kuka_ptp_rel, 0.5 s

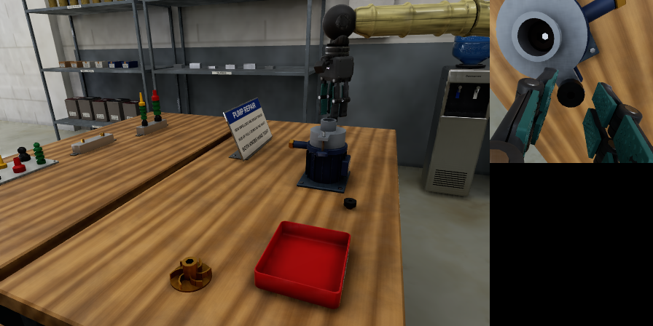R joints 148 54 40 96 -61 -90 156, 707 -444 196, 0 -1 -100, 78 -63 1, 39. Torso joints 426. Camera 491 471 390, 46 -81 -36, -88 -48 -3

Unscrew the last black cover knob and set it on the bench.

PTP_REL {A1 -1.15, A2 0.82, A3 0.10, A4 1.06, A5 -1.13, A6 1.13, A7 0.57}
SET_torso({t1 -1.1})
